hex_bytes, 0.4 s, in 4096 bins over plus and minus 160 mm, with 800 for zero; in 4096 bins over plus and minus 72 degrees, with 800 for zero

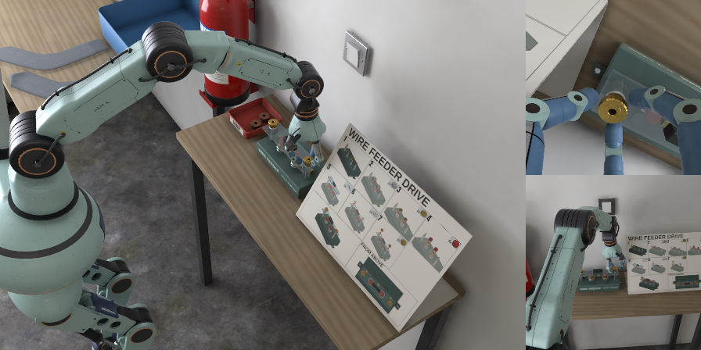R 130 1240 1209, 9 99 -8, -49 11 87, 32, tips 0 -24 146, 21 12 147, -21 12 146. Base. Camera 1361, 0 73 68, 100 -1 0

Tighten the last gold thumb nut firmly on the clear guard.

8008008008088065D2C5A800800800800800800800800800800800800
